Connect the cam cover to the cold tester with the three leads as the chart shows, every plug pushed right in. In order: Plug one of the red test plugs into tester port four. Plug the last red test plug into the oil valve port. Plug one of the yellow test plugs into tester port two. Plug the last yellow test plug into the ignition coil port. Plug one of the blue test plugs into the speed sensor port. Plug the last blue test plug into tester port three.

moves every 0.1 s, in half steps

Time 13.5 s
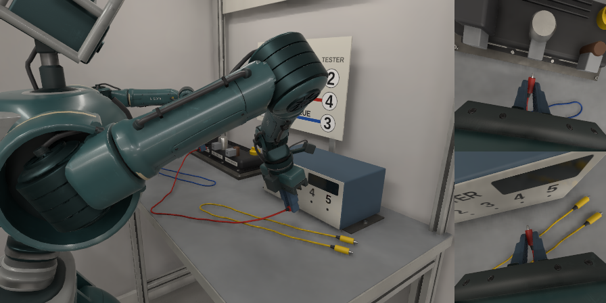C518 R535596427529594518553500415012e513508352 L470589542522597514553500415012e385537520

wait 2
L500500500
hold
R505500505 L502500502
R515502510 L505500505
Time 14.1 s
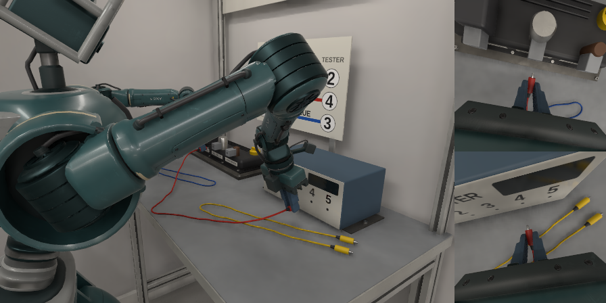C518 R535596428529594518553500415012e513508353 L470589542522597514553500415012e385537520

R526504518 L509500509
R533504521 L512500512500498500500
R531502521 L516500514e520490503
R526500518 L518500515e522490503
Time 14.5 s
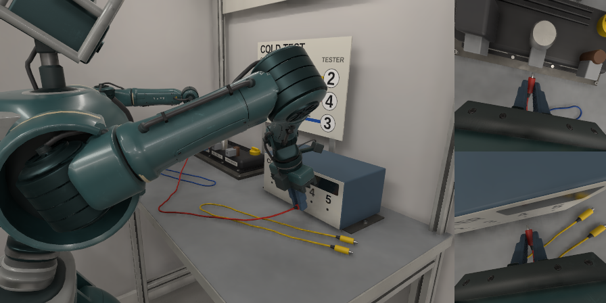C518 R541597431529594518553500415012e514512356 L472589544521597514554500416012e388536520

R520500515 L518498513e520492503
R520500513 L516500512e518490500
R518500513 L517502510e520494503
R518502513 L518502513e520500503
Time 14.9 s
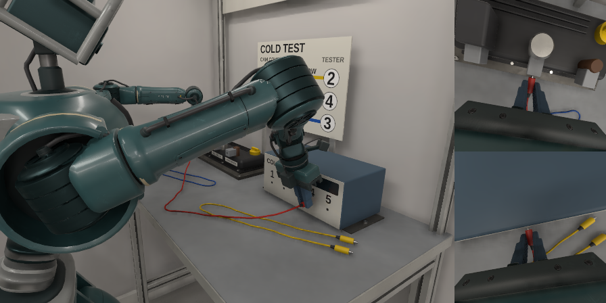C518 R545597434529594518553500415012e515515358 L476589546521597513554500416012e392534521

R520502513 L520502513e514494500
R518502513 L516502512e512498502
hold
R515502508 L515502510
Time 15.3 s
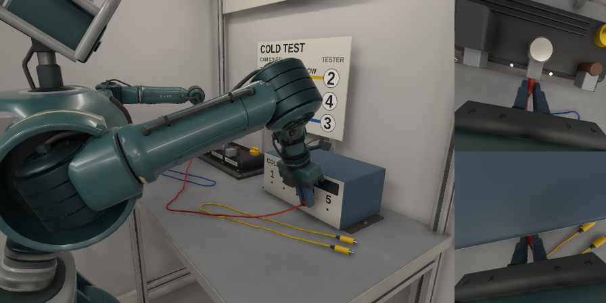C518 R546597435528594518553500415012e515516359 L477589547520597513554500416012e394533521

hold
hold
R509502505 L509502507
R506502503 L505502505
R502500500 L502500500
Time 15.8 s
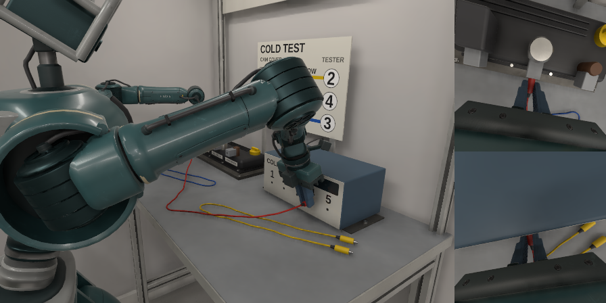C518 R546597435529594518553500415012e515515359 L477589547521597513554500416012e393534521

R498500498 L498500498
L498500498
R498500498
R498500498500502500500
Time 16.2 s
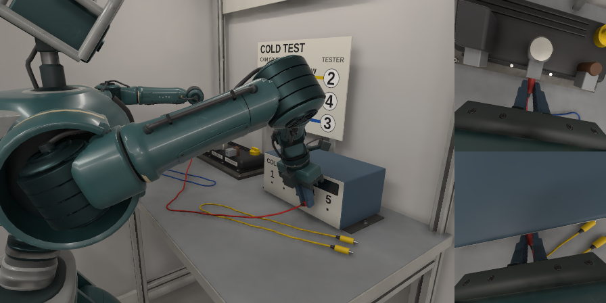C518 R546597435529594519553500415012e515515358 L477589547522597514554500416012e392534521

hold
hold
R498500498500500500516 L496500497500500500516
hold
